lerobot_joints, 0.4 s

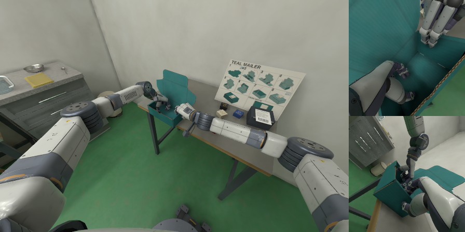R joints 65 28 -84 92 11 -29 42, 653 30 857, 58 19 -80, 46 73 50, 18, tips 14 33 123, 25 65 125, 8 65 126, -11 43 56, -22 42 51. L joints 78 25 -85 48 101 -51 -32, 726 154 818, -3 2 -100, -66 75 3, 44, tips 14 -17 125, 24 -77 125, 6 -76 125, -10 -40 67, -22 -39 59. Torso joints 625. Base. Head 6 44. Camera 126 8 1342, 72 8 -69, 11 -99 0
{"right_j1.pos": 65.4, "right_j2.pos": 28.3, "right_j3.pos": -84.3, "right_j4.pos": 92.5, "right_j5.pos": 11.0, "right_j6.pos": -28.6, "right_j7.pos": 41.9, "right_grip.pos": 18, "right_thumb_x.pos": 13.8, "right_thumb_y.pos": 32.6, "right_thumb_z.pos": 123.0, "right_index_x.pos": 24.8, "right_index_y.pos": 65.0, "right_index_z.pos": 125.5, "right_middle_x.pos": 8.1, "right_middle_y.pos": 65.5, "right_middle_z.pos": 126.3, "right_ring_x.pos": -10.5, "right_ring_y.pos": 42.8, "right_ring_z.pos": 55.8, "right_little_x.pos": -21.9, "right_little_y.pos": 41.8, "right_little_z.pos": 51.0, "left_j1.pos": 77.7, "left_j2.pos": 24.7, "left_j3.pos": -85.5, "left_j4.pos": 48.4, "left_j5.pos": 100.6, "left_j6.pos": -51.4, "left_j7.pos": -32.0, "left_grip.pos": 46, "left_thumb_x.pos": 14.5, "left_thumb_y.pos": -17.3, "left_thumb_z.pos": 124.8, "left_index_x.pos": 24.1, "left_index_y.pos": -77.1, "left_index_z.pos": 125.4, "left_middle_x.pos": 6.0, "left_middle_y.pos": -76.2, "left_middle_z.pos": 125.3, "left_ring_x.pos": -10.1, "left_ring_y.pos": -40.5, "left_ring_z.pos": 66.6, "left_little_x.pos": -21.5, "left_little_y.pos": -38.7, "left_little_z.pos": 59.3, "t1.pos": 625.2, "forward.pos": 0.0, "left.pos": 0.0, "turn_left.pos": 0.0, "pan.pos": 6.4, "tilt.pos": 43.6}

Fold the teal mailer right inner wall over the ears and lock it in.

{"right_j1.pos": 83.3, "right_j2.pos": 21.9, "right_j3.pos": -100.9, "right_j4.pos": 85.8, "right_j5.pos": 41.2, "right_j6.pos": -33.0, "right_j7.pos": 30.5, "right_grip.pos": 23, "right_thumb_x.pos": 13.8, "right_thumb_y.pos": 31.8, "right_thumb_z.pos": 122.8, "right_index_x.pos": 25.2, "right_index_y.pos": 68.4, "right_index_z.pos": 125.3, "right_middle_x.pos": 8.7, "right_middle_y.pos": 69.7, "right_middle_z.pos": 126.2, "right_ring_x.pos": -10.7, "right_ring_y.pos": 43.0, "right_ring_z.pos": 55.5, "right_little_x.pos": -21.6, "right_little_y.pos": 41.7, "right_little_z.pos": 51.4, "left_j1.pos": 76.7, "left_j2.pos": 22.5, "left_j3.pos": -85.8, "left_j4.pos": 44.2, "left_j5.pos": 101.3, "left_j6.pos": -53.1, "left_j7.pos": -34.1, "left_grip.pos": 51, "left_thumb_x.pos": 14.6, "left_thumb_y.pos": -17.3, "left_thumb_z.pos": 124.8, "left_index_x.pos": 24.0, "left_index_y.pos": -76.0, "left_index_z.pos": 125.8, "left_middle_x.pos": 7.2, "left_middle_y.pos": -86.9, "left_middle_z.pos": 128.4, "left_ring_x.pos": -10.2, "left_ring_y.pos": -40.7, "left_ring_z.pos": 66.5, "left_little_x.pos": -21.3, "left_little_y.pos": -38.6, "left_little_z.pos": 59.3, "t1.pos": 624.1, "forward.pos": 0.1, "left.pos": -0.1, "turn_left.pos": 0.0, "pan.pos": 6.4, "tilt.pos": 43.5}
